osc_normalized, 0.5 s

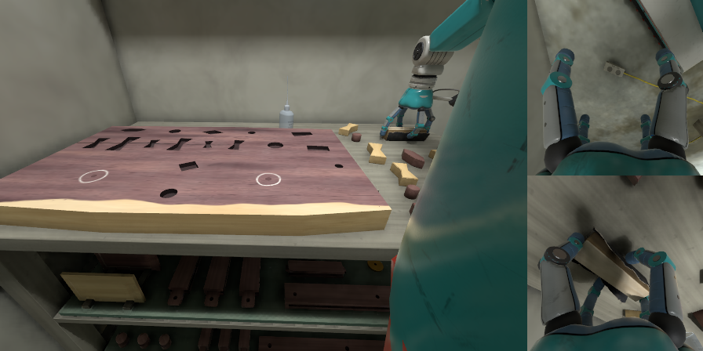R 181 -838 825, 0 -3 -100, 81 59 -2, 112, tips 0 -60 124, 28 0 121, 0 65 125, -29 0 121. L 44 375 378, 0 0 -100, 0 -100 0, 126, tips 0 73 123, 73 0 123, 0 -73 123, -73 0 123. Base. Head -52 30. Camera 132 -71 1040, 53 -68 -50, -79 -61 0

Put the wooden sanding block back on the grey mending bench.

[0.000, 0.000, 0.000, 0.000, 0.000, 0.000, -1.00, 0.000, -0.178, -0.058, 0.057, 0.000, 0.014, 0.000, 0.095, -0.036, -0.040, 0.000, 0.012, 0.000, 0.000, 0.000, 0.000, 0.000, 0.000, -1.00, 0.000, 0.000, 0.000, 0.000, 0.000, 0.000, 0.000, 0.000, 0.000, 0.000, 0.000, 0.000, 0.000, 0.000, 0.000, 0.000, 0.000]
